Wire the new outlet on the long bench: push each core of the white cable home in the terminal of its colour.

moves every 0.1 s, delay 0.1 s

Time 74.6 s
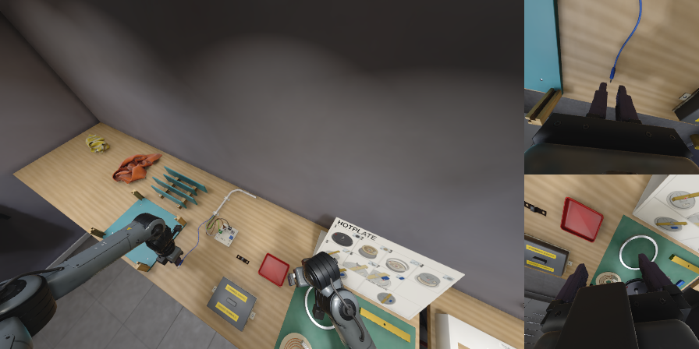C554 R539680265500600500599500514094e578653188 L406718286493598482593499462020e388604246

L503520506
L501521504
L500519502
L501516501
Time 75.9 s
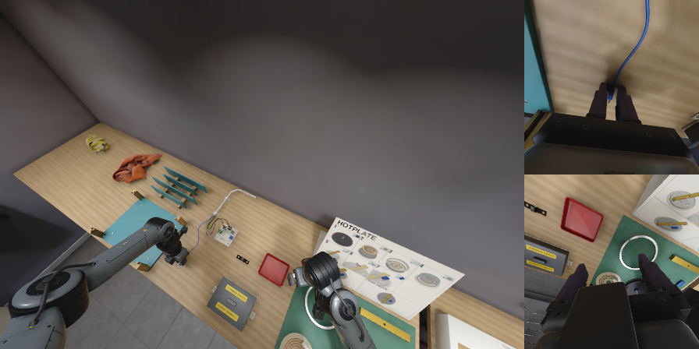C554 R539680266500600500599500514094e578653188 L407730288493598482592500461009e396611250

L502501499500500500500
hold
hold
hold
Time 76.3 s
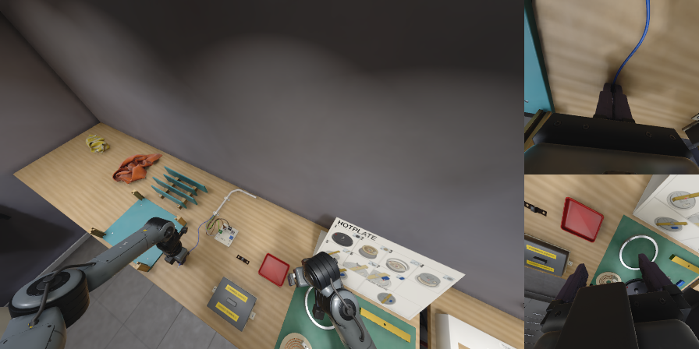C554 R539680265500600500599500514094e578653188 L407730288493598482592500461007e396611250

L504494501505500497500
L507487504510500495500
L509481507514500494500
L517480509516501492500
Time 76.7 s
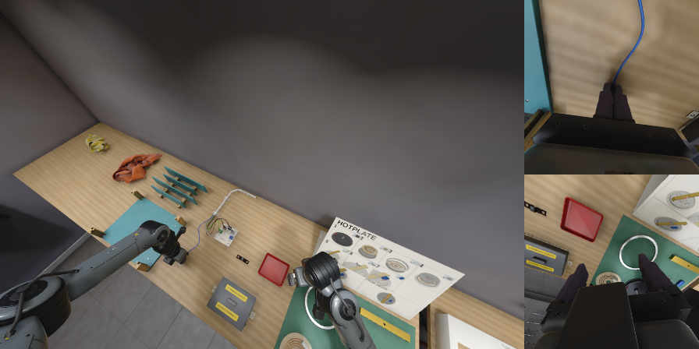C554 R539680266500600500599500514094e578653188 L410725290498600495592500461007e386607243

L524481510516501491500
L527482511516501492500e482490480
L530483513517501492500
L532485514517501492500
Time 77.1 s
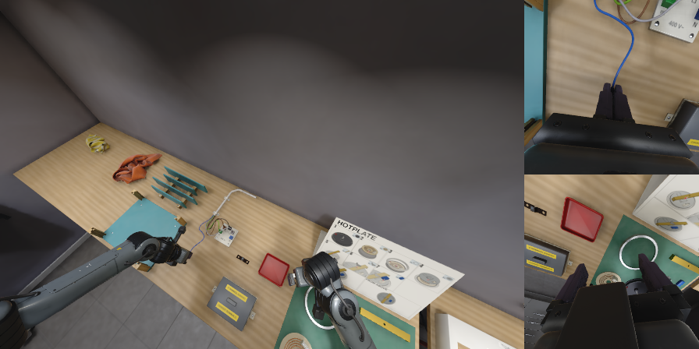C554 R539680266500600500599500514094e578653188 L421717295511597520591498459007e378603233

L533488514517501492500
L534489515517501492500
L534491514517501492500
L533493514517501492500
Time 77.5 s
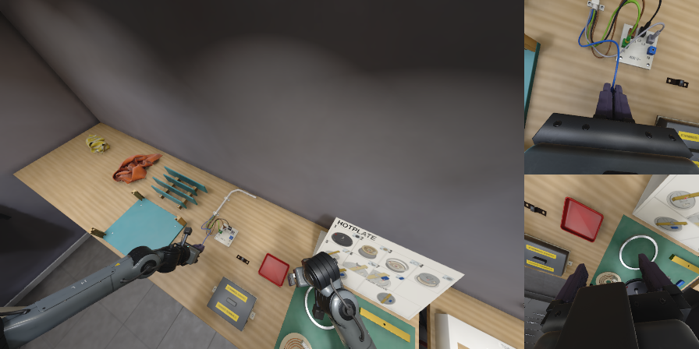C554 R539681265500600500599500514094e578653188 L436712301522587543590498457007e376606228

L532494514516501492500
L530495513516501492500
L528497512517501492500
L526499512517501492500
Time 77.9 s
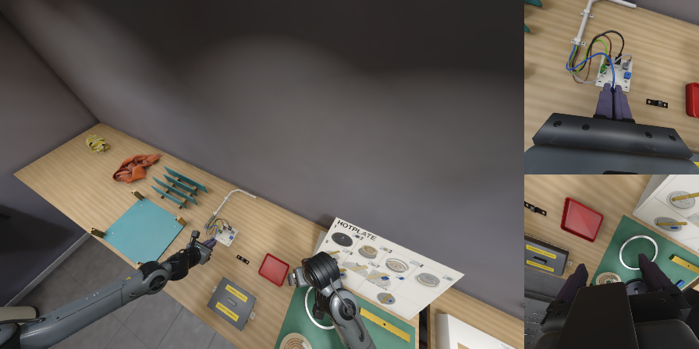C554 R539681265500600500599500514094e578653188 L450710307533571563589498455007e379614226

L523500511517501492500
L520501510517501492500
L517503509517501492500
L515504508517501492500
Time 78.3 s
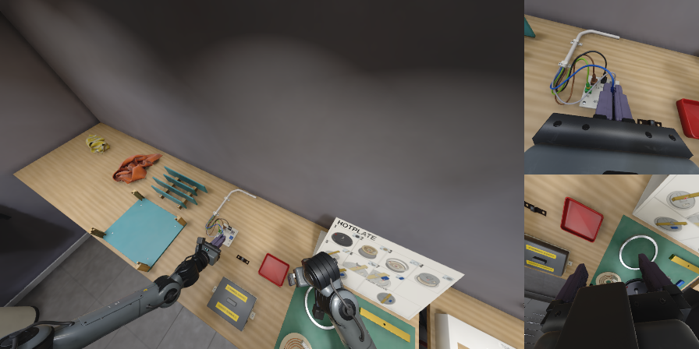C554 R539681265500600500599500514094e578653188 L459710312541548577589499454007e387624225

L511504506517500492500e526527499
L508505505516500492500
L506506505513501494500
L504506504509500496500
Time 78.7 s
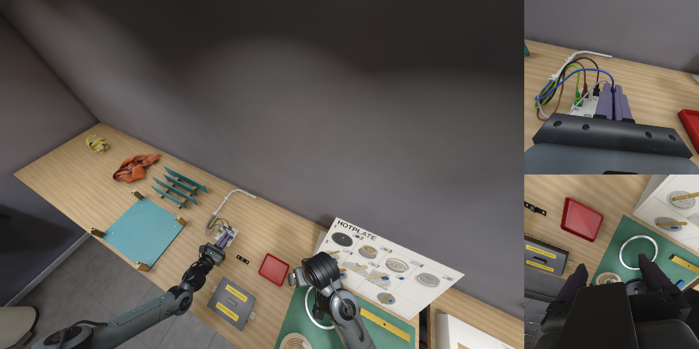C554 R539681265500600500599500514094e578653188 L463713314546524585588500452007e398635224

L503507503505500498500
L502509502
L501507502
L500506501
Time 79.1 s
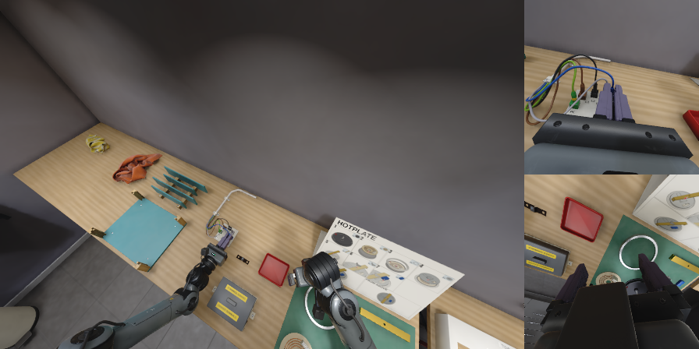C554 R539681266500600500599500514094e578653188 L464716315547519586588500452007e404639224

L500506500
L500506500
L500505500
L500505500
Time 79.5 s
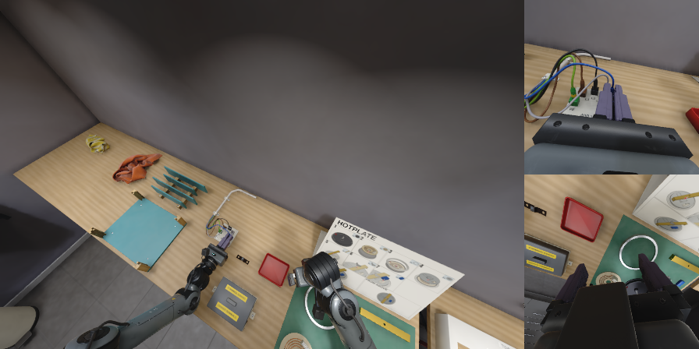C554 R539681265500600500599500514094e578653188 L464717315547519586588500452007e406641223

hold
L500506501
hold
hold
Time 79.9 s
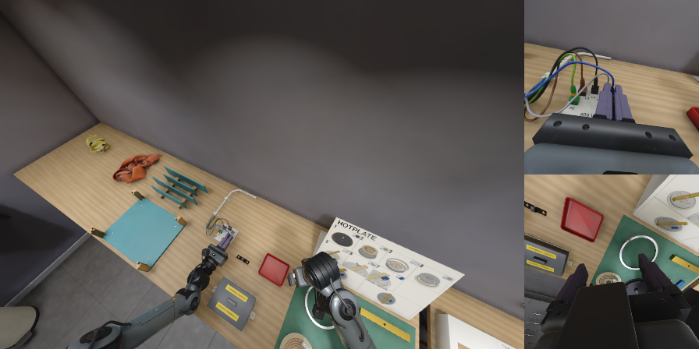C554 R539681265500600500599500514094e578653188 L464719315547519586588500452007e407641223

hold
L500502500
L500505500
L500506500
L500507499
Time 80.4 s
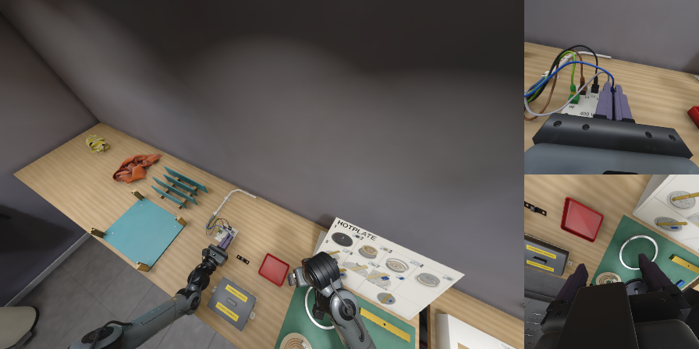C554 R539681265500600500599500514094e578653188 L464719315547519586588500452007e409642223

L499509499
L499510499
L499510498
L499509498
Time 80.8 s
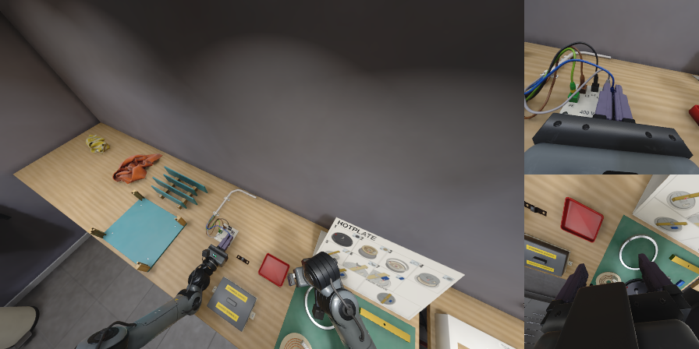C554 R539681266500600500599500514094e578653188 L464721315547518586588500452008e411643223

hold
hold
L500504499
L500500500
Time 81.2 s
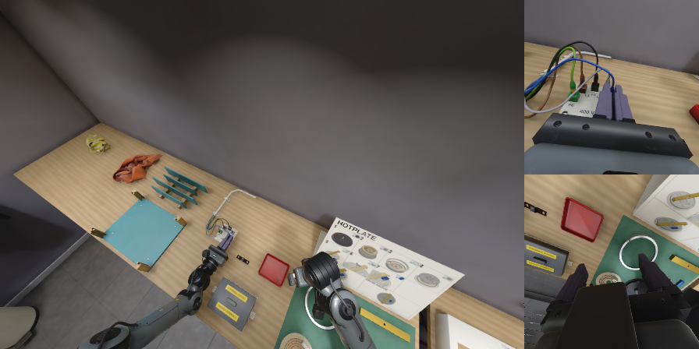C554 R539681266500600500599500514094e578653188 L464721315547518587588500452008e411643223

L500499500
hold
hold
L500499500500500500510
L500499500500500500507
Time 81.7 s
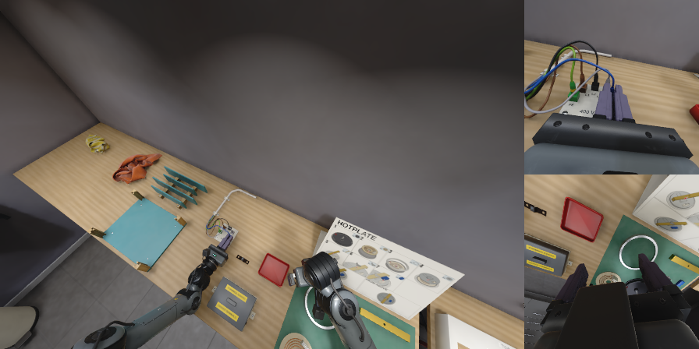C554 R539681265500600500599500514094e578653188 L464720315547520586588500452008e409642223

hold
hold
hold
hold
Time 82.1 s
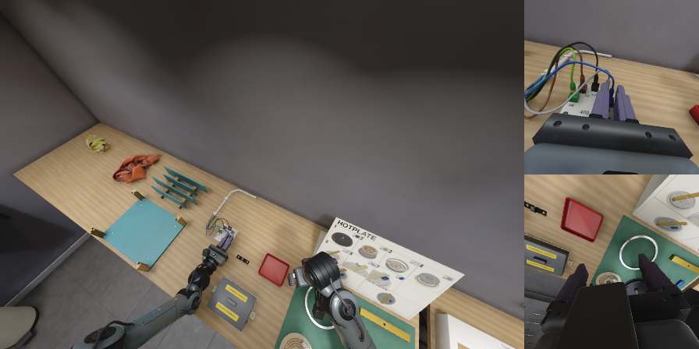C554 R539681265500600500599500514094e578653188 L464720315547520586588500452015e409642223

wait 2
L496498494
L491494487
L485491480
L483489478500500500540
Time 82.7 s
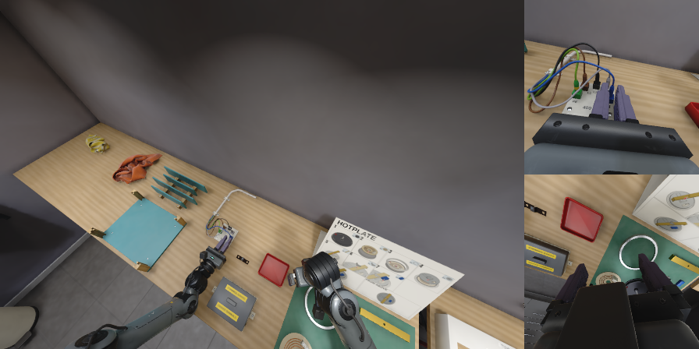C554 R539681265500600500599500514094e578653188 L460718310546520586588500453015e402640220

L481487477500500500540
L479484477500500499540
L478484479501500499540
L480486482501501500540
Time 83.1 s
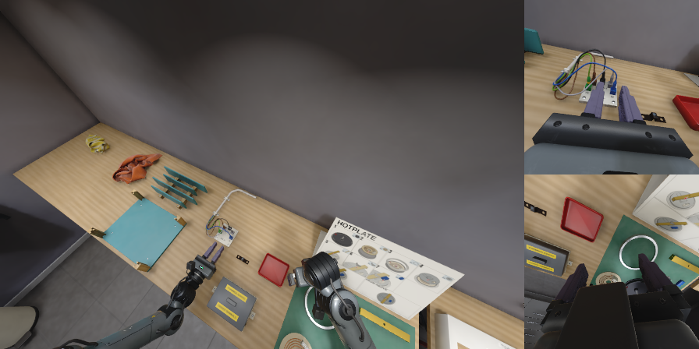C554 R539681265500600500599500514094e578653188 L451711300546520586588500453043e391633214

L483487485500501500527
L485488488500500500500
L488490490
L491492492
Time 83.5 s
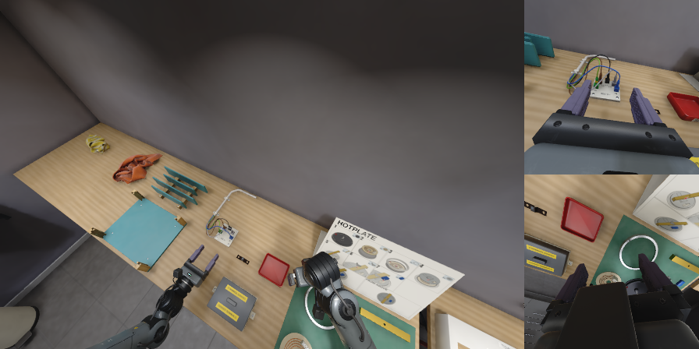C554 R539681265500600500599500514094e578653188 L444706294547520586588500452070e383627210

L494496496
L498499499
hold
hold
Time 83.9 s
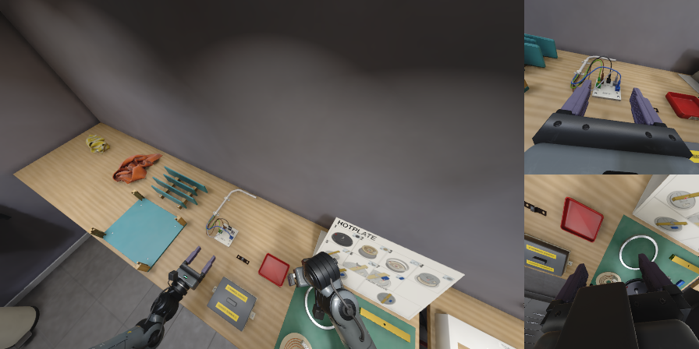C554 R539681265500600500599500514094e578653188 L443705293547520586588500452070e382626209

hold
L500500500
hold
hold
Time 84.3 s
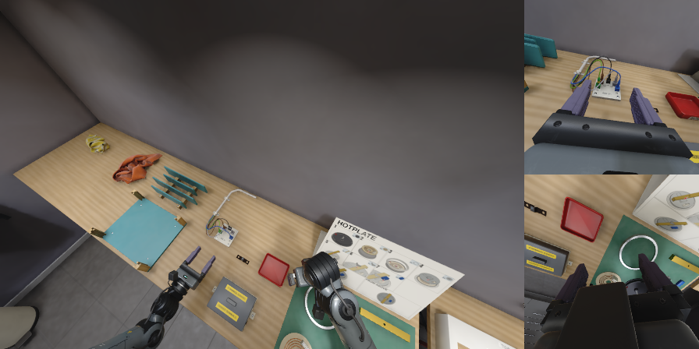C554 R539681265500600500599500514094e578653188 L443705293547520586588500452070e382626209

hold
hold
hold
hold
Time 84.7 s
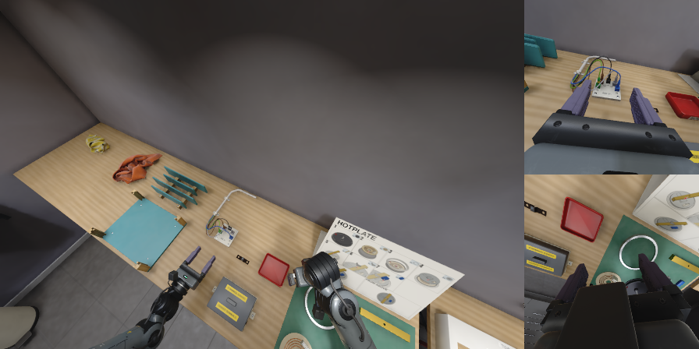C554 R539681265500600500599500514094e578653188 L443705293547520586588500452070e382626209

done
